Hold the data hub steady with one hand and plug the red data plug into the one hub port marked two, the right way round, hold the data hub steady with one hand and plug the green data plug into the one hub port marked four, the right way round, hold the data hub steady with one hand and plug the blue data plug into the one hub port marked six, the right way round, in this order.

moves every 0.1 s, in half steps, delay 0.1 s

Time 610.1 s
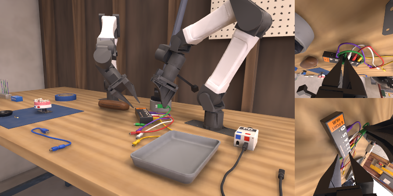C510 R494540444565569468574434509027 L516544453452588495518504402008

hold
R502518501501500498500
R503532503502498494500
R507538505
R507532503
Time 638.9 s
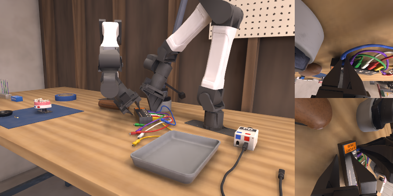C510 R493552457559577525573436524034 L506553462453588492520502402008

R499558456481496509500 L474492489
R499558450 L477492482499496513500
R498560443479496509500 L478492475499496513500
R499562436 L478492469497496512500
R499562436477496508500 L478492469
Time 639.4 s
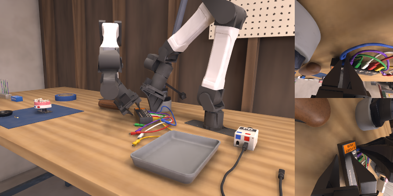C510 R493552455559576526574436521034 L506553460452588494519503402008

R499562441476498510500 L478492471496496514500
R495560455480496511500 L475490481
R494560469485496511500 L474488489498496514500
R492560473486494512500
R492560473
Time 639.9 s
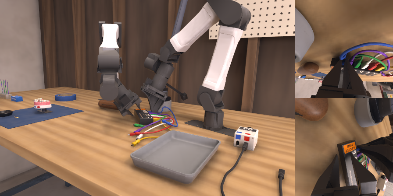C510 R494552453559576526574436520034 L506553458452588495517504402008

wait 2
R498560480483492508497 L458482495500490520500
R504560486484492506500 L445474496502484527500
R508560491487490505500 L431466499504478532500
R512560497490490502500 L415458501505476539500
R524554499494490500500 L395446501503480545500
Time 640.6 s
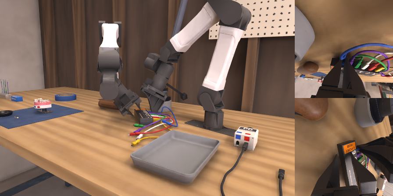C510 R494552453560576526573435521034 L506553458452587494521505402008

R533548503496490498497 L377434498502482553500
R537544505497490497500 L370426499503478560500
R543542507499490493500 L366418500508472569500
R548538509501490492500 L357412500509468577500
R554536510503490488500 L347402498510464585500
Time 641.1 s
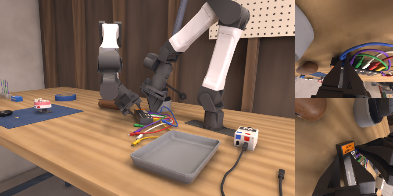C510 R495551453562574526572433521031 L505553457451587493520504402008

R559538514502490486500 L328388497506464587500
R565538516503490484500 L313376495506464589500
L304372495510460589500
L301370498517454588500
L304372497513456592500
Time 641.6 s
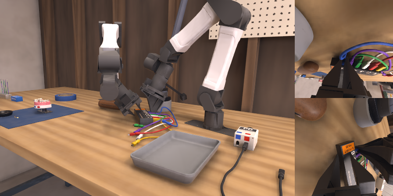C510 R496551453562574526572433521031 L504553457451587494519504402008

R563538516 L312378497506460598500
R552542511500490489500 L337396496505466587500
R537544505498492495507 L363416496502472572500
R522552499495490502500 L390434499502478557500
R506560492491490507500 L417452502501484544500
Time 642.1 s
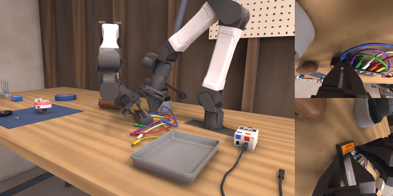C510 R495552453561575526572434521038 L504553457452588494521505402008

R487566486487492514500 L446468499499488528500
R468572478484492522500 L476484496497494516500
R453578472482490527500 L507498490495498502500
R440582466480490533500 L529510482495502491500
R448580469480490531500 L519508482493500495500
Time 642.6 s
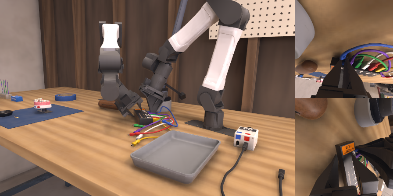C510 R494552453560576526573435522038 L505553458453588495521506402008

R458576471482490527500 L503504482493498501500
R460576472 L499504482
hold
R458576471482490527500
hold
R461574475483490525506 L502502486493498501510
R471556481488492519500 L502502486493498501507
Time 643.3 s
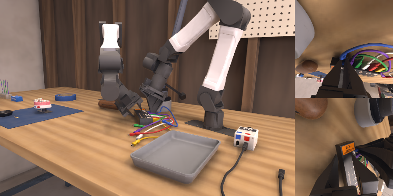C510 R494552453560576526573435522038 L505553458452588496520507402008

R481538490492494514500 L501502487
R487520495496498509500 L502500490
R487502495498500504500 L505492493
R481478494 L509470493498498499500
R473458493496500505503 L513448495501500498509
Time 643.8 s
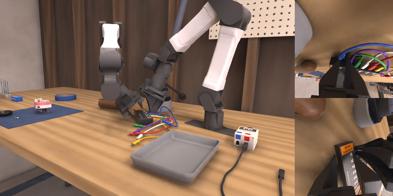C510 R494550453561574527572433520044 L506552457452588494521505402015

R469456491488502508500 L511442489502500501500
R471462492481506509500 L511452483
R472468495477506508500 L517462479500502500500
R472472499477508508503 L516462477500502500516
R467476501475510509500 L516458472
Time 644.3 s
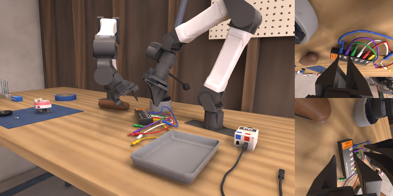C510 R488541452558580516576440525050 L509541454452588495520506402035

R462478503471512512500 L517454466
R457478504469512511500 L519452460
R460478503470512509500 L519454460
R473486502480508507500 L514470473
hold
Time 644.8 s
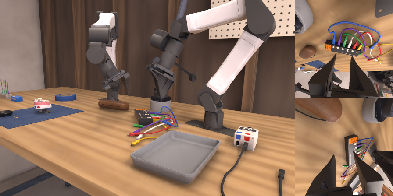C510 R479536452552585493583452530050 L513531446452588495520506402040

R497500501
hold
hold
hold
hold
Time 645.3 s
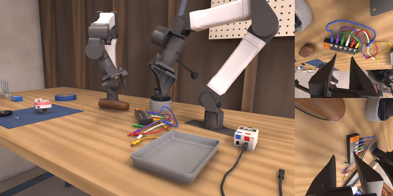C510 R478536452551585489584454531050 L514530444452588495520506402040

hold
hold
hold
hold
